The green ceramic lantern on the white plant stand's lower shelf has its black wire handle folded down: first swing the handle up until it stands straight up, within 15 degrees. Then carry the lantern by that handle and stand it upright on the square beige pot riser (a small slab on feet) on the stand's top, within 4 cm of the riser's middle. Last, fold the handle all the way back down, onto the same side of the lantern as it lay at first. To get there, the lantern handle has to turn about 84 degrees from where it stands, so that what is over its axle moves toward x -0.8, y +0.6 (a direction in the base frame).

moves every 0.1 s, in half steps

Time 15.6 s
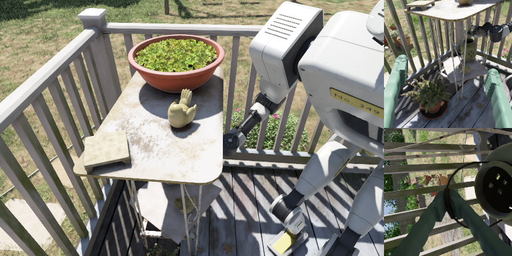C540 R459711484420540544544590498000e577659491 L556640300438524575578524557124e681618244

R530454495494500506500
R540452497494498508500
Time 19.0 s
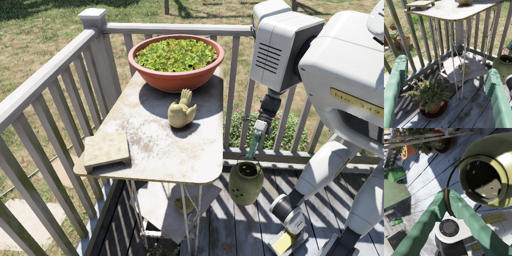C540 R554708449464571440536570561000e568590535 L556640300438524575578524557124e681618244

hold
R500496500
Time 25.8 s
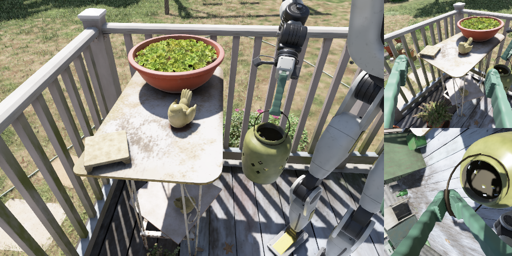C540 R557620411477569431521572566000e581539538 L556556300438524575578524557124e680530256

R495470399492484502500
R492466399492484502500
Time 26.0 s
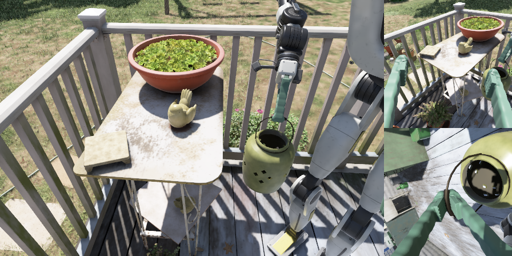C540 R556617399481567428517574565000e578547533 L556556300438524575578524557124e680530256

R491462401492486502500
R489456405490486501500
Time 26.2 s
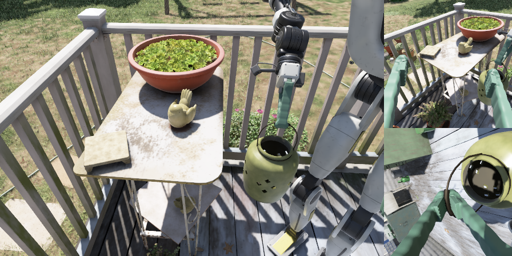C540 R555613388484565426513576564000e573555526 L556556299438524575578524557124e680530256

R486452407490488501500
R485448409490488501500
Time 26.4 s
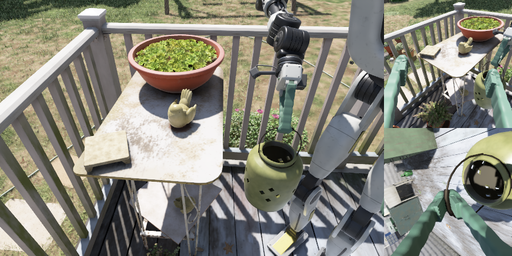C540 R553609378487563423510578562000e567562519 L556556299438524575578524557124e680530256

R483440412490490501500
R481436416490490501500
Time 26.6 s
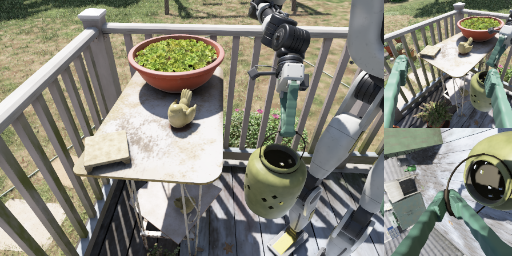C540 R552602368490560421507580560000e560567511 L556556299438524575578524557124e680530256

R478432421488490500500
R472428427488492500500
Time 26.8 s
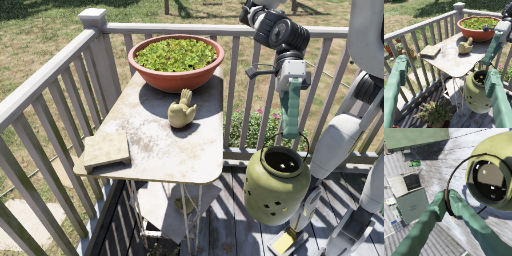C540 R549596360493557418505582557000e551570502 L556556299438524575578524557124e680530256

R468424434490494501500
R463420440490496501500
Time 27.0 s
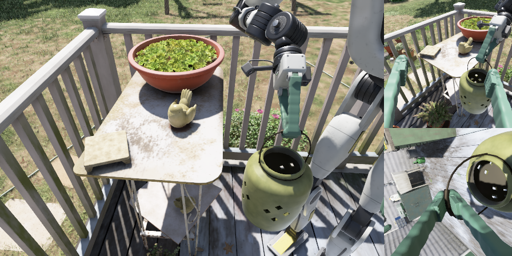C540 R546590354494555417504584555000e542571494 L556556299438524575578524557124e680530256

R456420452493498501500
R450422463493500501500
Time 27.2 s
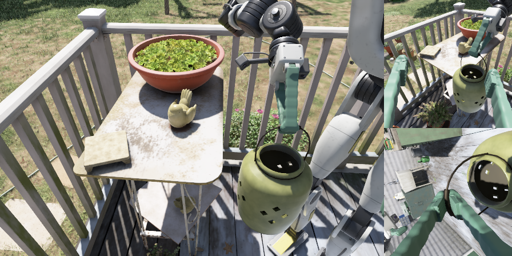C540 R542582348494553415503585552000e531568486 L556556299438524575578524557124e680530256

R441426474
R435430484497502501500
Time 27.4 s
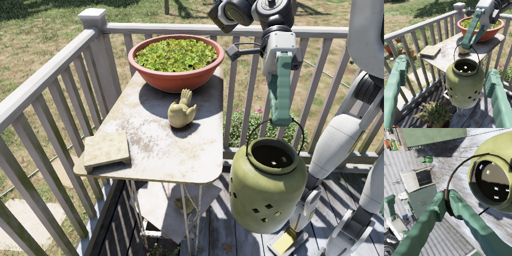C540 R534572344494551414504586551000e522564481 L556556299438524575578524557124e680530256

R427434495497506501500
R423440507499508502500
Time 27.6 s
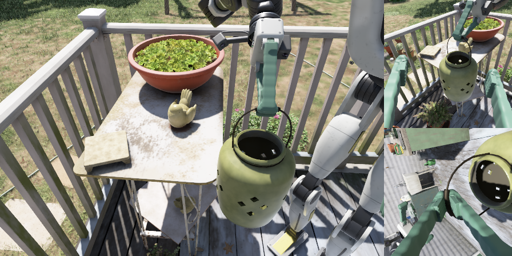C540 R526566344492550414505586550000e514557479 L556556299438524575578524557124e680530256

R418450518502508501500
R414456527504510500500
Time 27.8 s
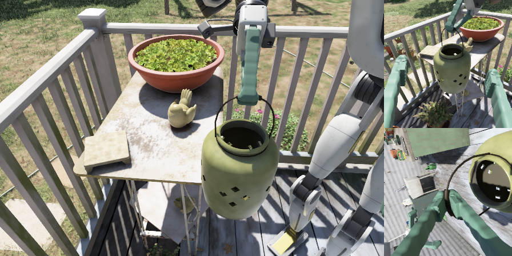C540 R516561346490552415507586551000e508551480 L556556299438524575578524557124e680530256

R410464534506512501500
R407470542506512501500
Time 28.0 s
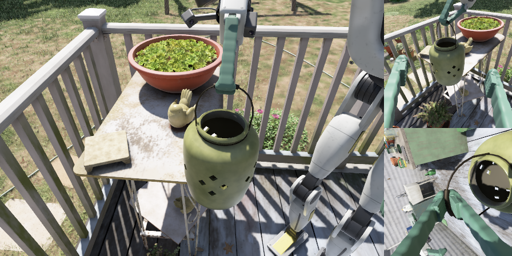C540 R506558350486554417509584553000e504544483 L556556299438524575578524557124e680530256

R407480546507512499500
R408482549507514499500
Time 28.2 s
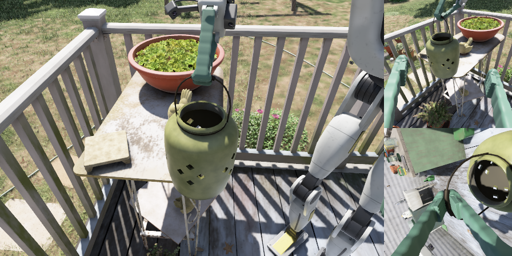C540 R496556355483556419512583555000e502538487 L556556299438524575578524557124e680530256

R409488552507514499500
R406490553507514499500
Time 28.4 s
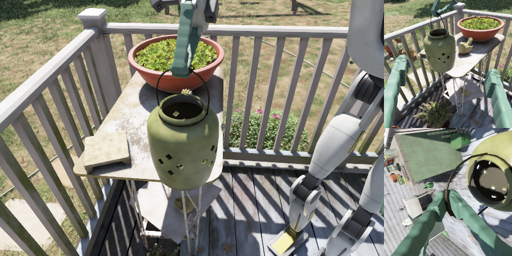C540 R486556361479559422515581557000e502533492 L556556299438524575578524557124e680530256

R406494553507514499500
R409496552507516499500
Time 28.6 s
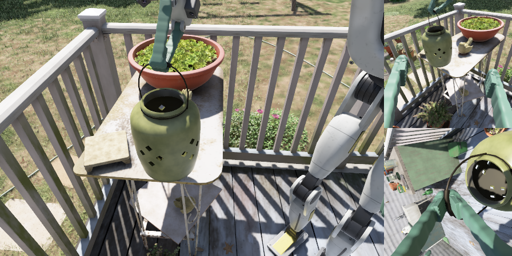C540 R475556367476561424519579558000e501529495 L556556299438524575578524557124e680530256

R411498553507516499500
R408500554507514499500 L502500501
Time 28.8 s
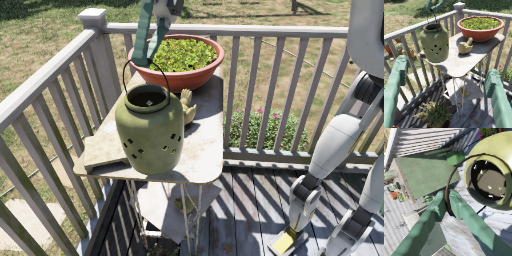C540 R465556372472563428523578559000e502526498 L556556299438524575578524557124e680530256

R408504554507514499500
R409506552505516498500
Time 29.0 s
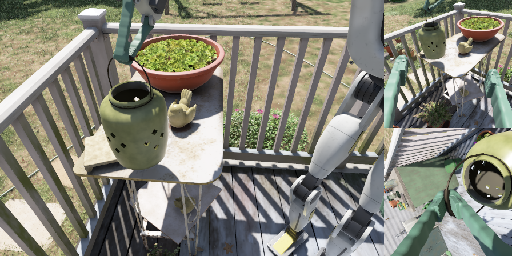C540 R457557376470565430525576560000e502524499 L556556300438524575578524557124e680530256

R414508550505516498500
R421512547505514498500
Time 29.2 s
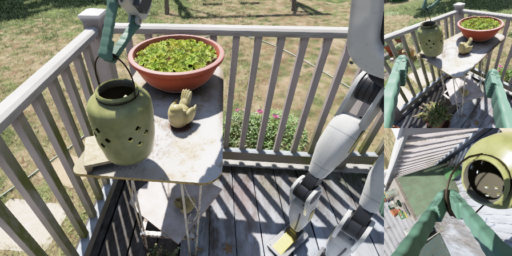C540 R445559383466567434530574559000e501522500 L555556300438524575578524557124e680530256

R431514541505512498500
R440516537503510499500
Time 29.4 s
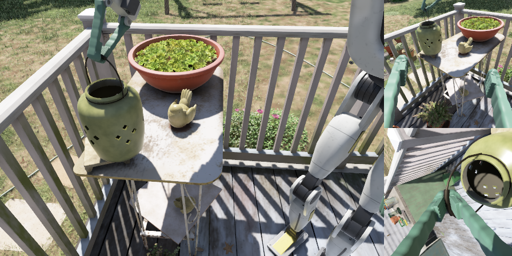C540 R437562387464568436533573560000e501522500 L555556300438524575578524557124e680530256

R448516531503510499500
R457516527503508499500
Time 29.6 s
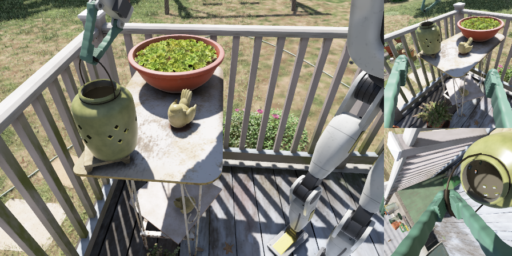C540 R432564391462569438536572559000e501522499 L555556300438524575578524557124e680530256

R468512521503506499500
R475510516502506501500
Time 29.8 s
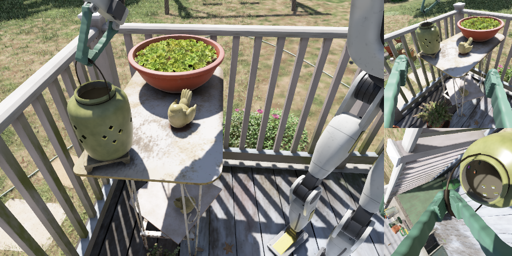C540 R428566393462570440537572559000e501523499 L555556300438524575578524557124e680530256

R485508510502504501500
R494506506
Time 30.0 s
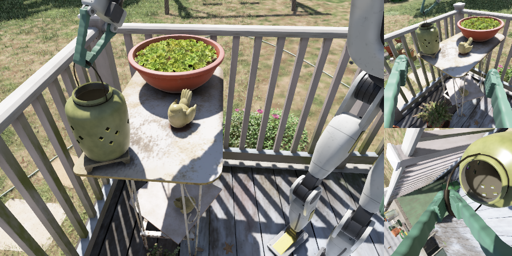C540 R426568393461570440538572559000e501523498 L555556300438524575578524557124e680530256

R501502503
R503504502
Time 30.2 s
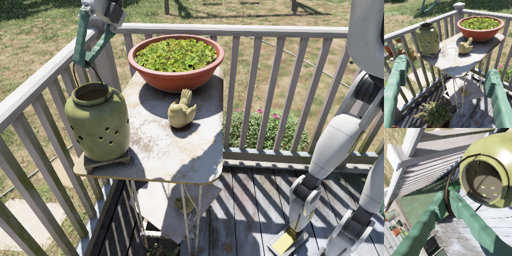C540 R426568394460570440538572559000e501523498 L556555300438524575578524557124e680530256

hold
hold
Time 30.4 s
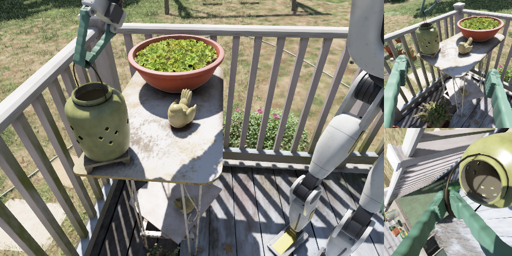C540 R426568394460570440537572559000e501523498 L556556300438524575578524557124e680530256

hold
hold
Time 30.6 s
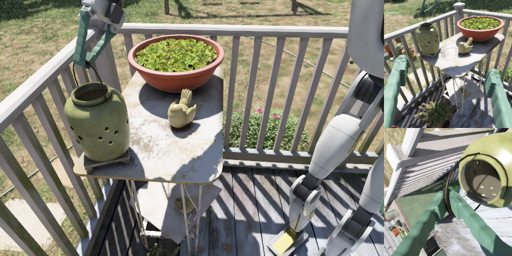C540 R426568394460570440537572559000e501523499 L556556300438524575578524557124e680530256

R489504482505498496500
R477512464511496492500
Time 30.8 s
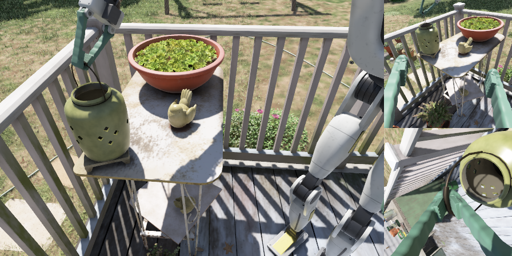C540 R425569391463572441538570561000e499524496 L556555300438524575578524557124e680530256

R470518451515498490500
R470522451515500490500
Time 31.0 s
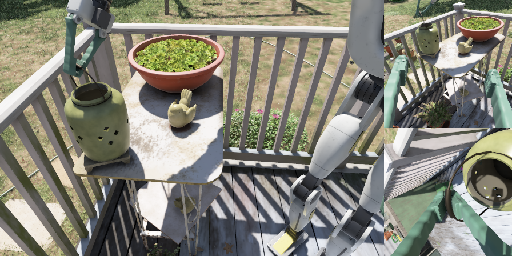C540 R421571386466576445540565565000e495525486 L556556300438524575578524557124e680530256

R473526455516500493500
R477532459516500493500
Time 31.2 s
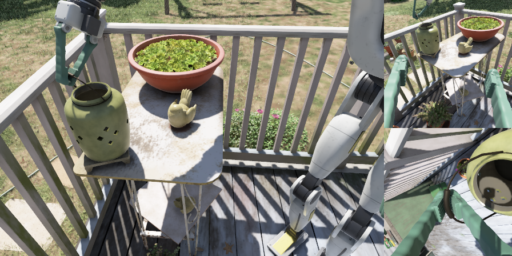C540 R418575381469580449542559569000e492524475 L556556299438524575578524557124e680530256

R479538463515502490500
R479544468515502490500
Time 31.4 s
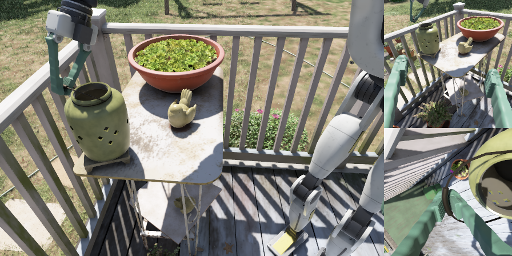C540 R417578378471583453544555571000e490523465 L556556300438524575578524557124e680530256

R483550472516500493500
R487550479515500494500
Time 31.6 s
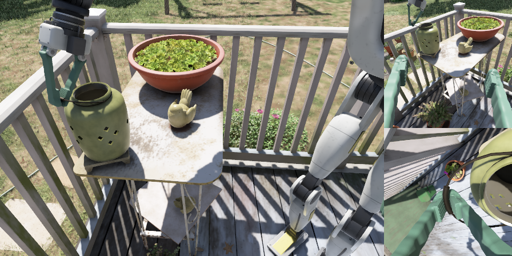C540 R415585374475588459546548575000e488521456 L556556299438524575578524557124e680530256

R491544488512502495500
R493534492509502496500
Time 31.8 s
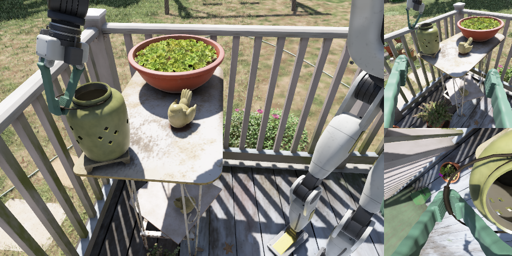C540 R414588373476589462547545576000e488519449 L556556299438524575578524557124e680530256

R495530493507500495500
R497526494506500497500
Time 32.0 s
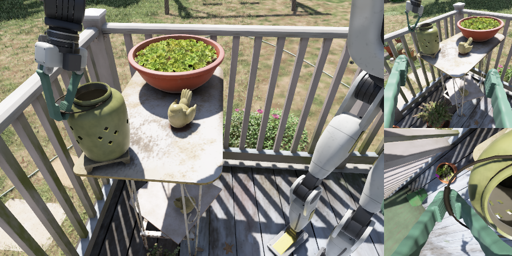C540 R413592373478591464547542577000e488518443 L556555300438524575578524557124e680530256

R497516496
hold
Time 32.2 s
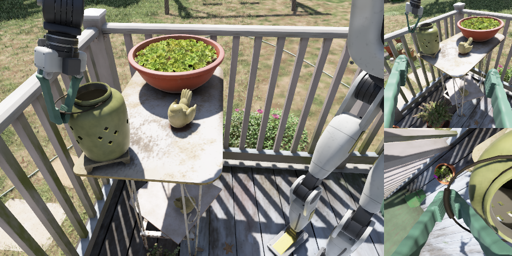C540 R413594372479592466548540578000e488517441 L556556299438524575578524557124e680530256

hold
hold
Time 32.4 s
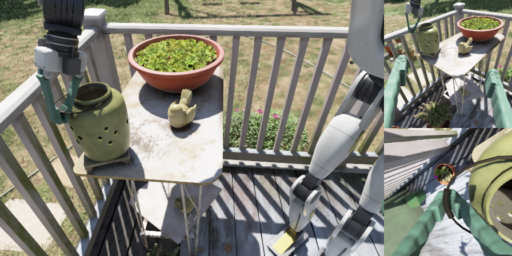C540 R413594372478591466548540578000e488518441 L556556300438524575578524557124e680530256

R500500500500500500530
hold
